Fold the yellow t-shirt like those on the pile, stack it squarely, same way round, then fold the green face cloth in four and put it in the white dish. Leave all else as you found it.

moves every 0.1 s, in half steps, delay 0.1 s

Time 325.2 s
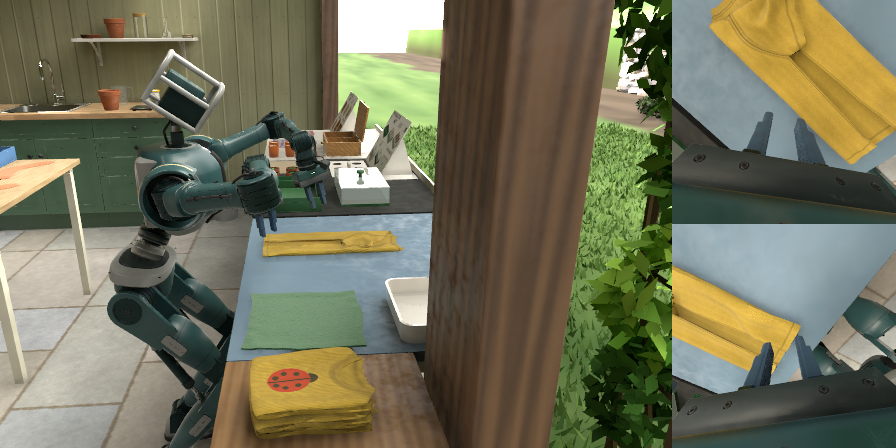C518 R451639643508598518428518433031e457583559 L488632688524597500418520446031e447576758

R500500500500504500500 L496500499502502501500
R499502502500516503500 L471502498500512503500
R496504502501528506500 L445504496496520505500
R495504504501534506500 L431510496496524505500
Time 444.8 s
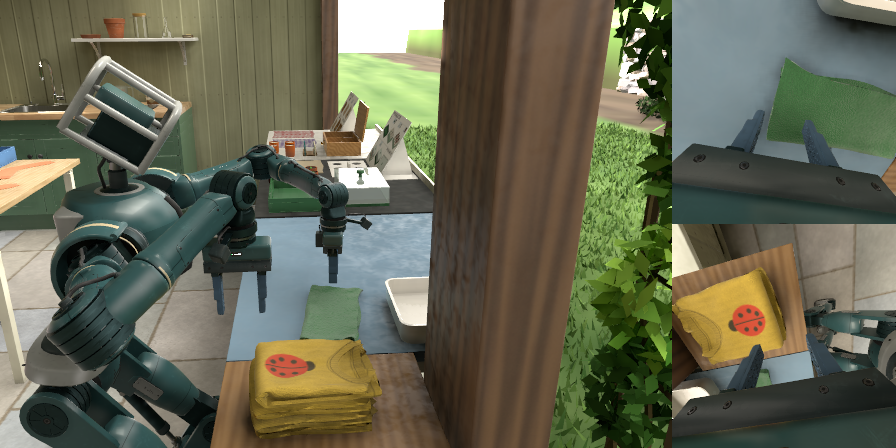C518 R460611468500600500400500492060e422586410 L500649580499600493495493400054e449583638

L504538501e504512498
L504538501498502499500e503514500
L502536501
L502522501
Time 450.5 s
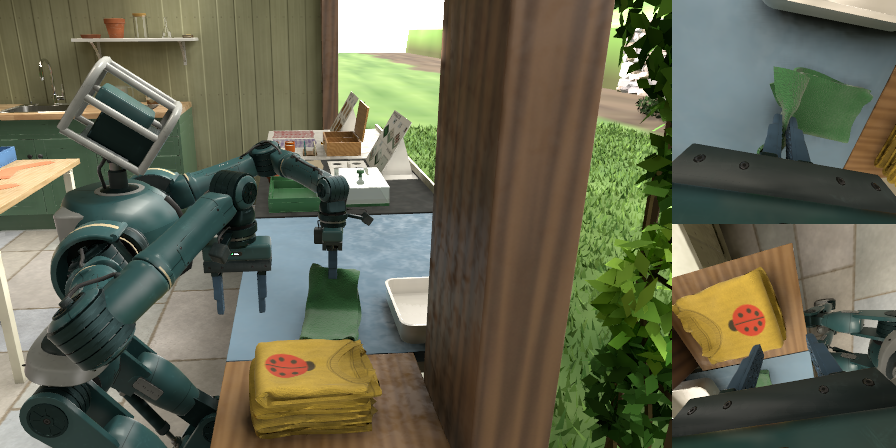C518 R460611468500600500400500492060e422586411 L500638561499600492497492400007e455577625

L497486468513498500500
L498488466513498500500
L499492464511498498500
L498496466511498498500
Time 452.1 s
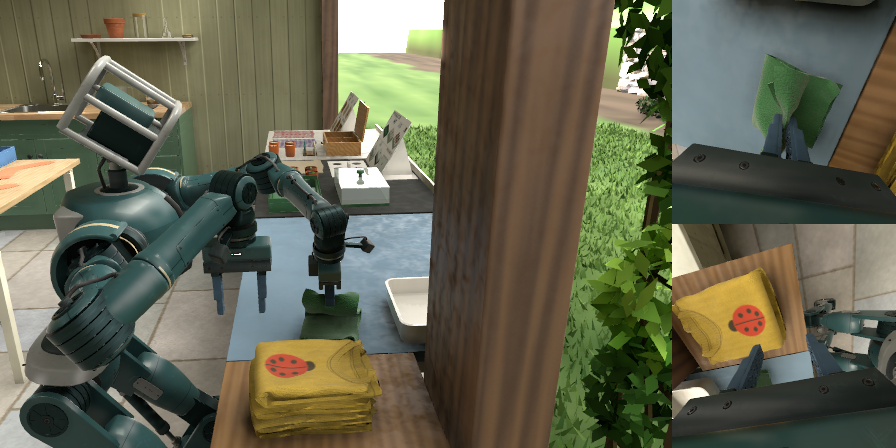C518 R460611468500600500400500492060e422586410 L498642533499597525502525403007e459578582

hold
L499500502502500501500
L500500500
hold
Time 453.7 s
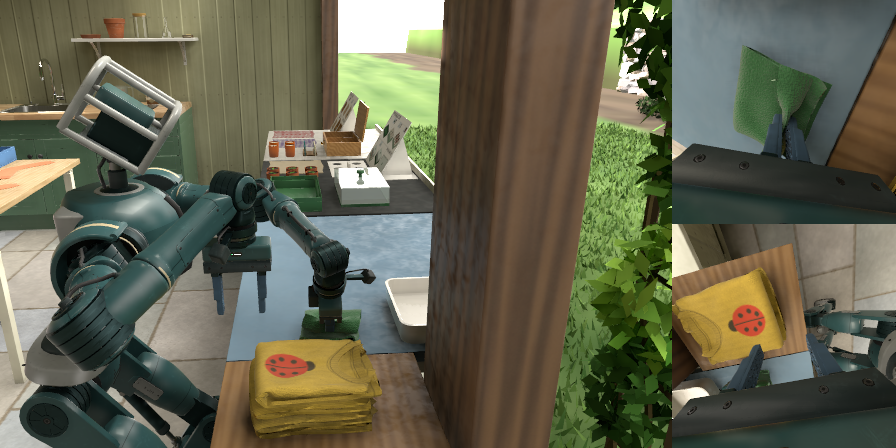C518 R460611468500600500400500492060e422586410 L498653526498592539503539408007e457590566

hold
L501500498500500500507
L501498496497500500515
L502496491494500501500
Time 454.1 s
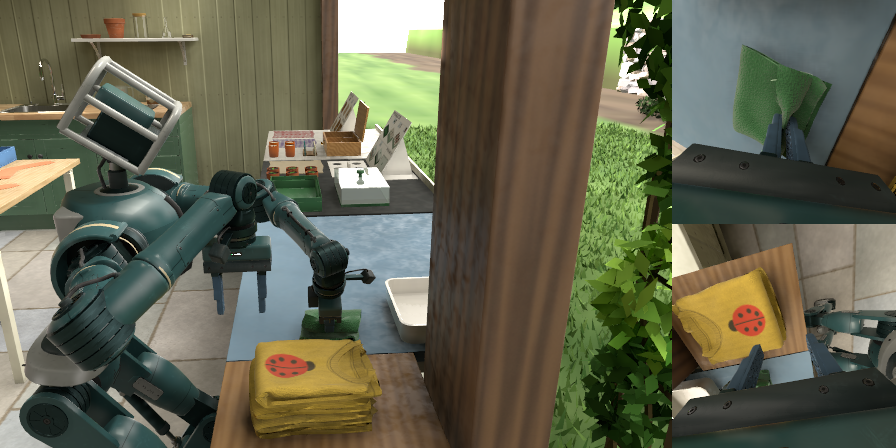C518 R460611468500600500400500492060e422586411 L498653526498592538503538408018e457590567

L502496491493500500508
L500496490490500500500
L500494487488500499506
L499492484488500499500
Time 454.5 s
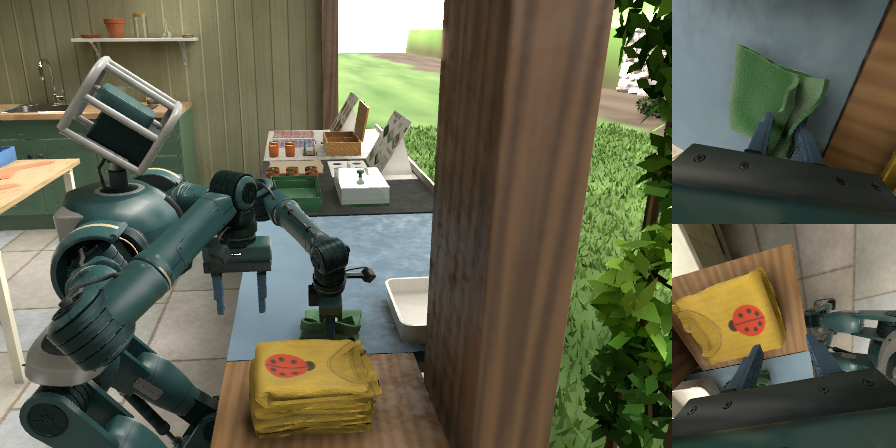C518 R460611468500600500400500492060e422586410 L498652524498594533503534406030e458589568

L502492481488500499500
L501492478487500500500
L500490480489500502508
L500486483490500500500
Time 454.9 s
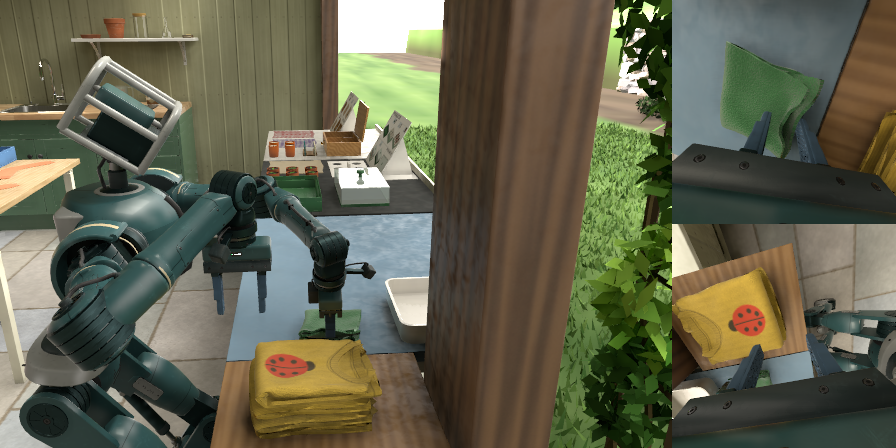C518 R460611468500600500400500492060e422586410 L498650520499597524504524403040e458588569

L500484483490500500500
L501480488490500500500
L500476493491500498510
L500468500491500498500
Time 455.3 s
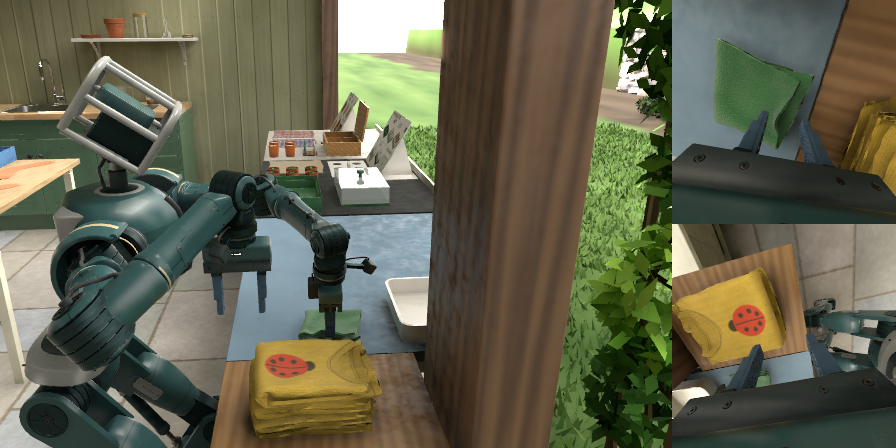C518 R460611468500600500400500492060e422586410 L498646517499599517504517401048e458586571

L499464504490500500500
L500462510490500500500e504472531
L501464516490500500506
L500470523492502501500
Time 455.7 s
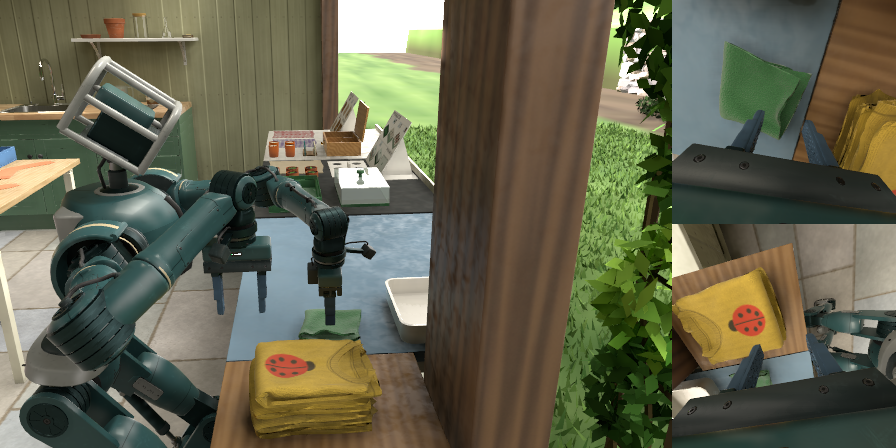C518 R460611468500600500400500492060e422586410 L498639518500599510504510401054e459582576

L500478527492504501500
L500482537493502500500
L500484547493502500500
L500486557492504501500
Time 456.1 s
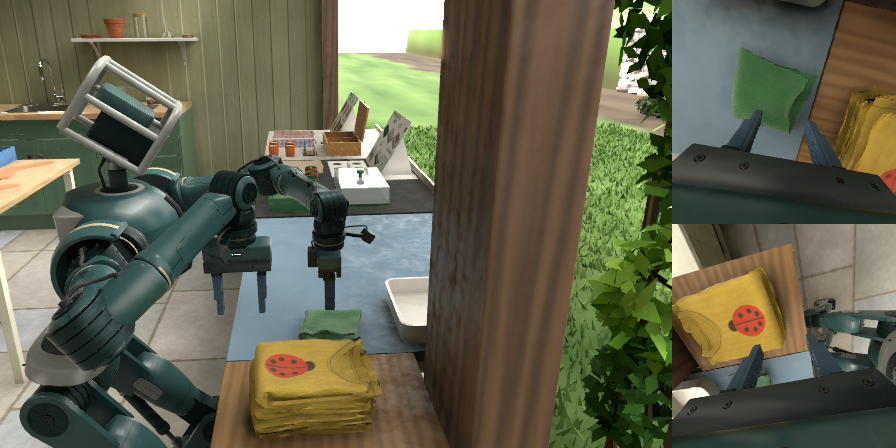C518 R460611468500600500400500492060e422586410 L498634524500600504502504400060e460579586

L500488567492504501500e499490582
L499492574492502501500e493494590
L498494573492502501500e489498584
L498498549494502501500
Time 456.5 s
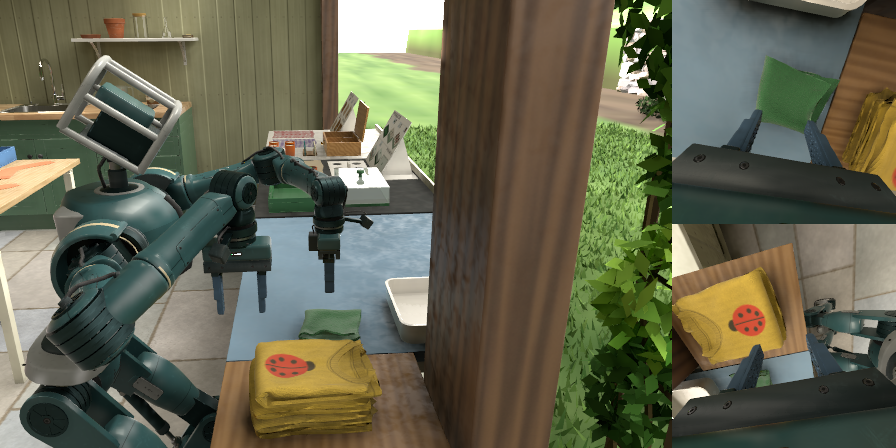C518 R460611468500600500400500492060e422586410 L498631538500600498500498400060e460577604

hold
hold
hold
hold
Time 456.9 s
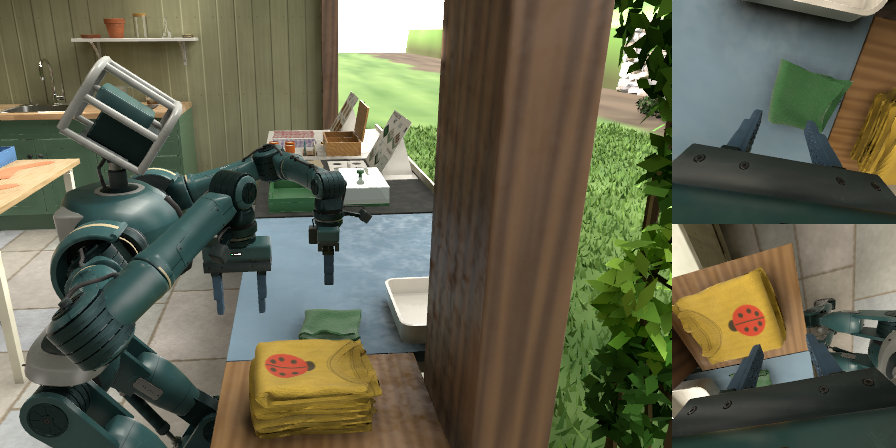C518 R460611468500600500400500492060e422586410 L498631544500600495499495400060e459577611

L499500504500498500500 B500500498
L498500509 B501500495
L498500513500496500500 B501501492
L497500518500496500500 B502501490
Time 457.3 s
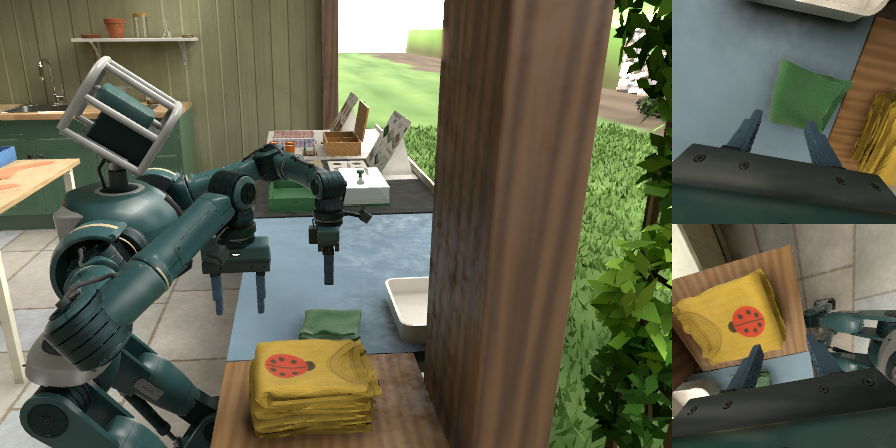C518 R460611467500600500400500493060e421586410 L498631544500600495499495400060e460577611

L494500521500496500500 B502500487
L495500524500494500500 B502500485
L493500522500492500500 B502500484
R500500500 L494500525500492500500 B503501484
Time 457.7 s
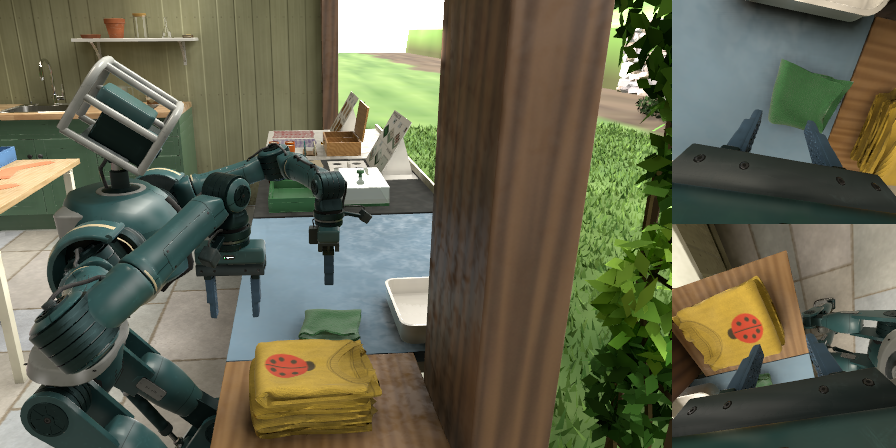C518 R458611464500600500400500497060e417586409 L498631544500600495499495400060e462577613

L494500525500494500500 B503501485
L495500524502496501500 B502501486
L494500521502496501500 B502500487
L495500516500496500500 B502500489
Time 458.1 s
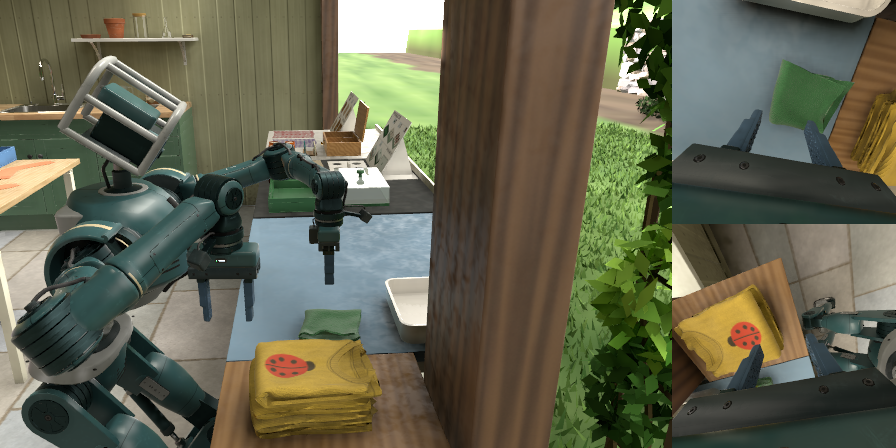C518 R455611461500600500400500502060e411586407 L498631544499600495499495400060e466577615

L497500510 B501500492
L499500504500498500500
L499498502
hold
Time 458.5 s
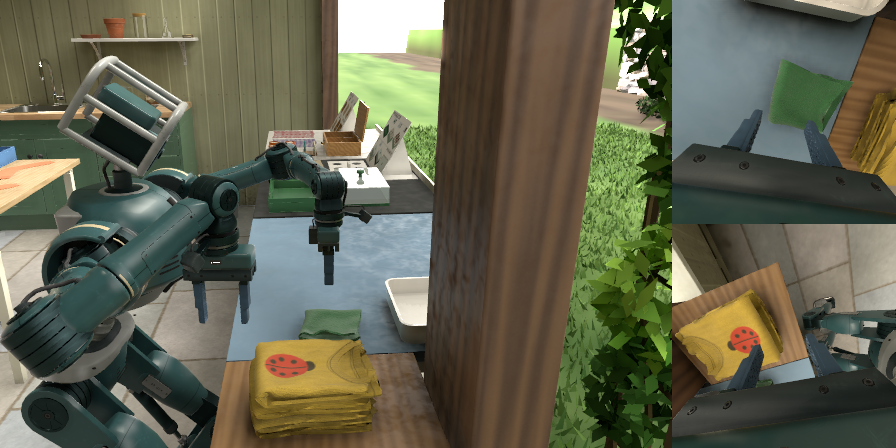C518 R454611459500600500400500504060e410586407 L498631544500600495499495400060e467577615

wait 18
L500500503 B500500499
L501500506500498500500 B500500497
L500500510 B500500494
L499500512500498500500 B500500493
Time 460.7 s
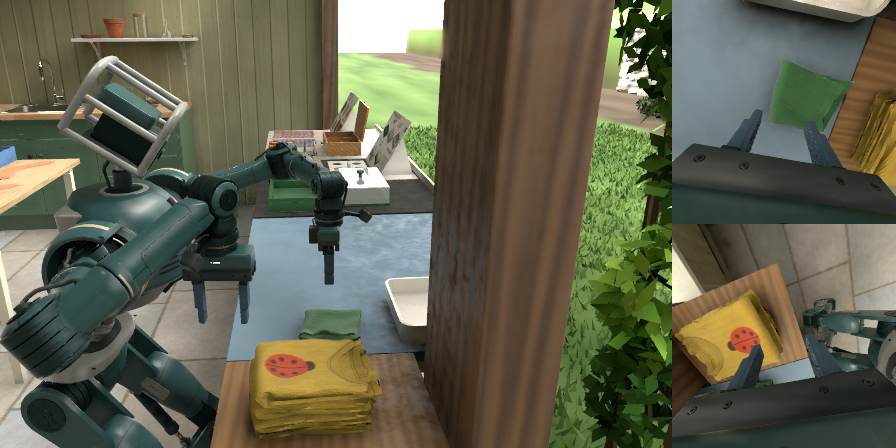C518 R454611459500600500400500504060e408586407 L498631544500600495500495400060e467577615

L500500513500496500500 B499501491
L501500516500494500500 B499501490
L498500519 B499501488
L500500520500496500500 B500501486
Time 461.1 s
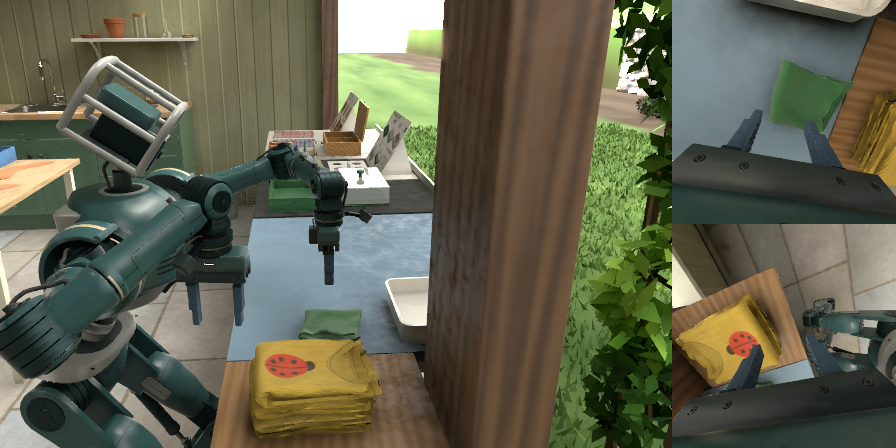C518 R452611458500600500400500507060e405586406 L498631544500600495500495400060e468577616

L500500523500494500500 B500501484
L501500526500492500500 B500500483
L500500527500492500500 B499500482
L498500529500492500500 B499501481
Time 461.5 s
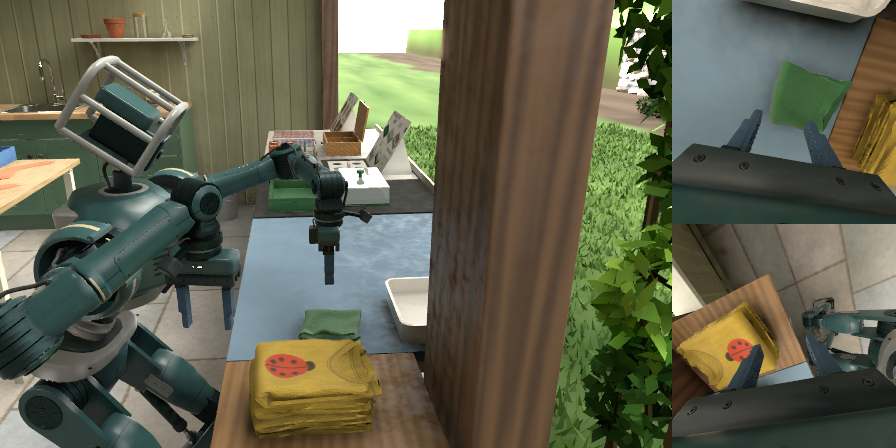C518 R447611454500600500401500512060e397586405 L498631544500600495499495400060e471578617

L499498532500492500500 B499502480
L500500533500492500500 B499501479
L500500533500492500500 B499501478
L500500533502492501500 B499501477
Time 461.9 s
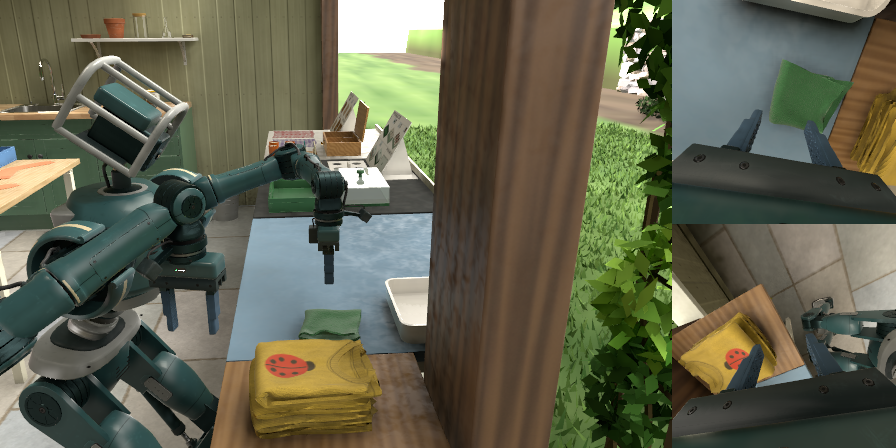C518 R441611451500600500402500518060e388586405 L498631544500600495499495400060e474578618

L501500536500490500500e487494530 B499501477
L500500537500490500500 B499501476
L498500536500490500500 B499502476
L498500536500490500500 B499502476
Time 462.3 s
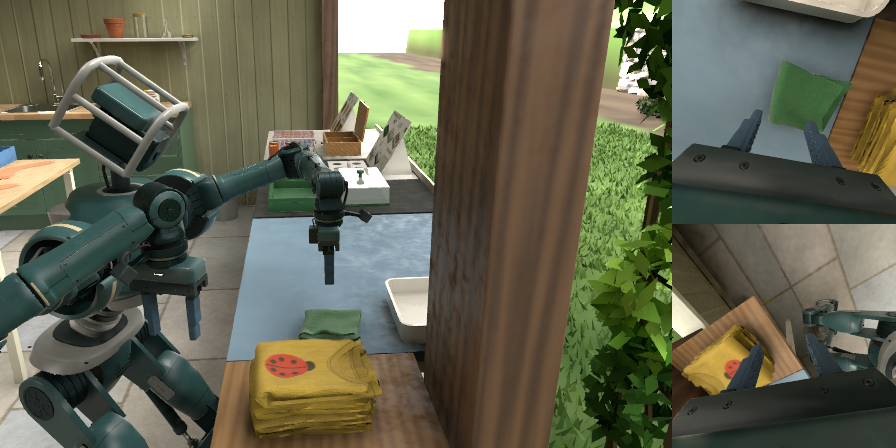C518 R434611447500600500403500525060e378586406 L498631544500600495499495400060e476578618

L500500537500490500500 B499501476
L501500536500492500500 B499501476
L501500536502492501500 B499501476
L500500537502490501500 B499501476
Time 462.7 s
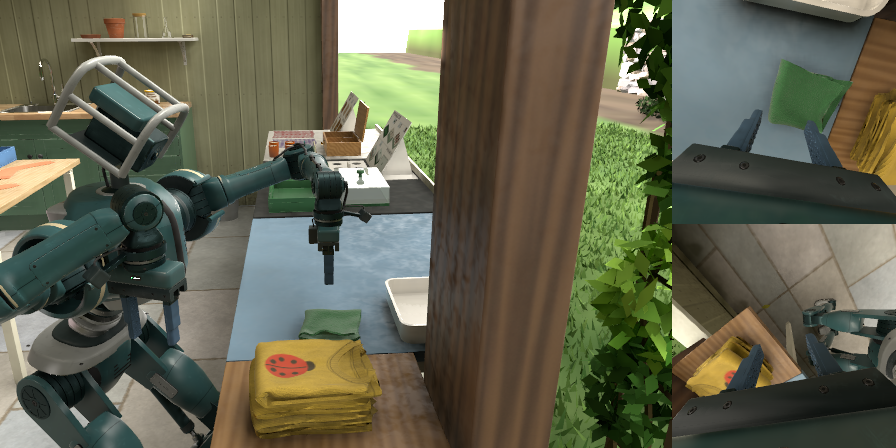C518 R428611444500600500405500531060e371586406 L498631544500600495499495400060e479579619

L499500534500490500500 B499501477
L500500533500492500500 B499501478
L500500533500492500500 B499501478
L500500530500492500500 B499501479
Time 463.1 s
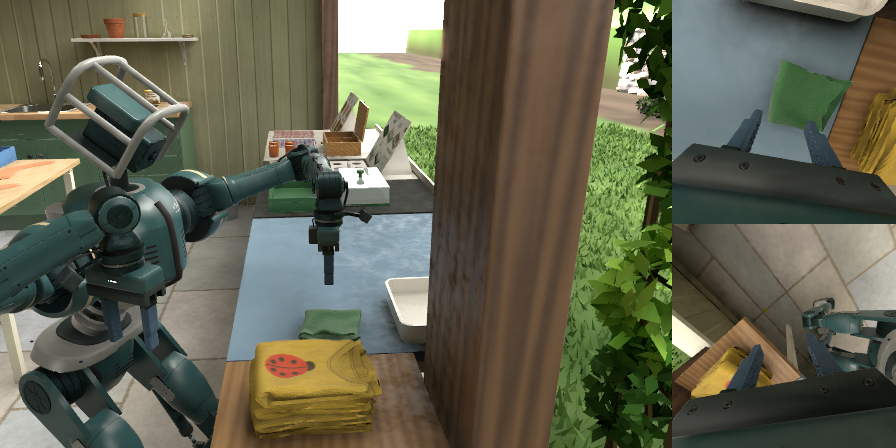C518 R420611442500600500408500539060e359586408 L498631544499600495499495400060e482580619

L500500530500492500500 B499501480
L500500527500492500500 B499501482
L499500524500494500500 B500501483
L500500523500494500500 B500501484
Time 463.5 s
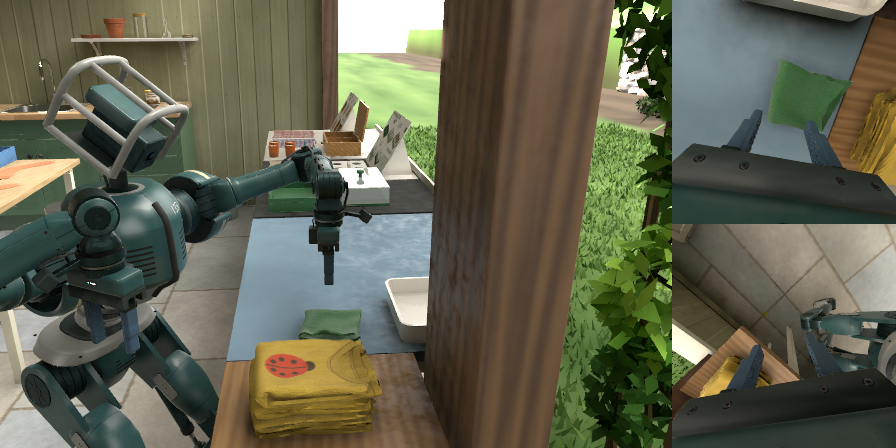C518 R414611440500600500410500544060e351586410 L498631543500600495499495400060e484581620

L502500521500494500500 B499501486
L500500520500494500500 B499501487
L500500517 B500501489
L500500513502496501500e493494512 B500500490
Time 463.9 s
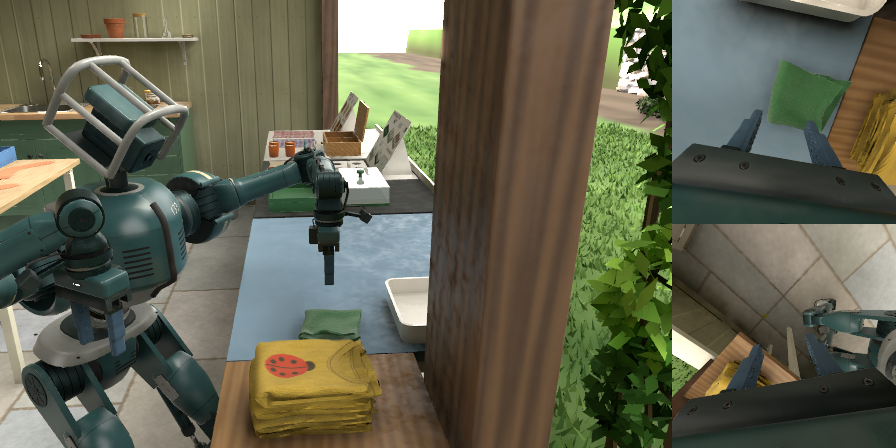C518 R410611439500600500412500547060e347586412 L498631544500600495499495400060e485582620

L500500510 B500500492
L498500509500498500500 B499500494
L500500507 B500501496
L502500504
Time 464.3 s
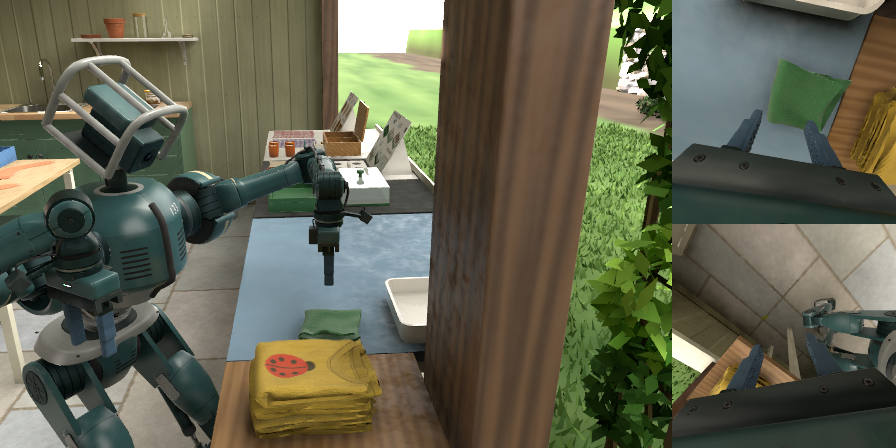C518 R407611438500600500413500550060e343586413 L498631543499600495498495400060e486582620

L502500501
hold
hold
hold
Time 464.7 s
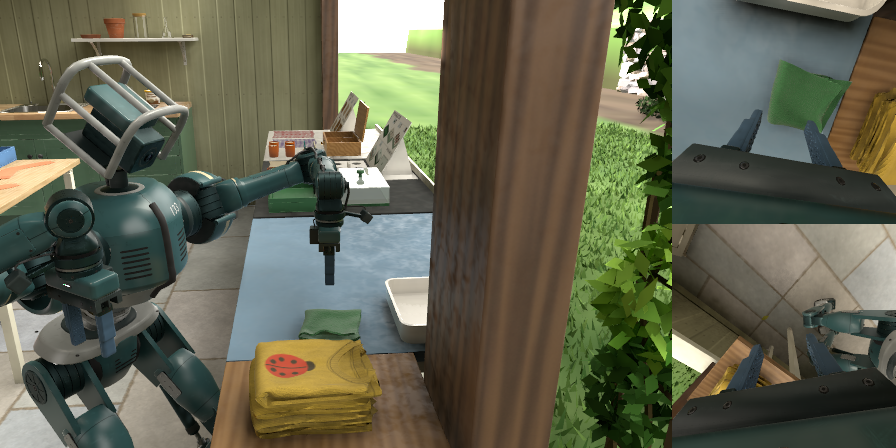C518 R407611438500600500413500550060e343586413 L498631543499600495498495400060e486582620

L502520501497500498488
L502542504495500494500
L502552507493502492500
L504550505493502492500
